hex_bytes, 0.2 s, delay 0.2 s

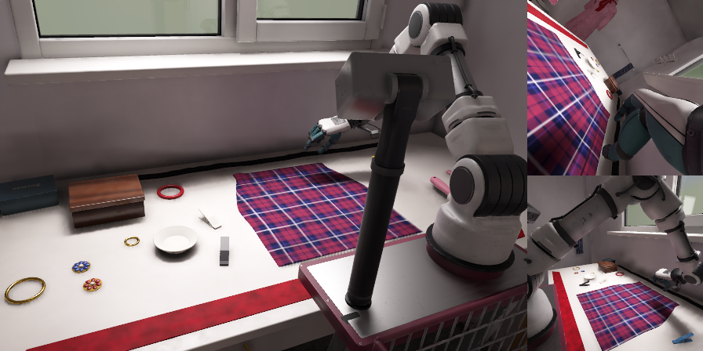R 200 552 1258, -50 86 13, -78 -38 -51, 32, tips 15 15 124, 15 79 125, 6 43 74, -10 40 66. Camera 652, 3 47 88, 100 -6 0

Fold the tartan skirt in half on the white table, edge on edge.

7F776C8398B2807654AAA800800800800800800800800800800800800
